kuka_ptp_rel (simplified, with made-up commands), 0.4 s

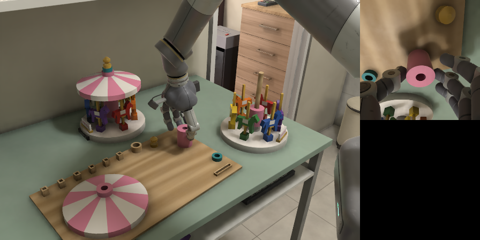R joints 11 48 -21 93 -4 46 -1, 572 -312 68, -7 -18 -98, 75 -66 7, 44, tips 0 -34 176, 30 42 178, 0 33 179, -30 42 178. Torso joints 830. Base. Camera 273 569 635, 29 -82 -50, -94 -34 1

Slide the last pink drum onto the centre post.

PTP_REL {A1 -0.09, A2 -3.29, A3 -0.83, A4 0.82, A5 -1.52, A6 2.73, A7 -1.37}
GRIP(29.5)
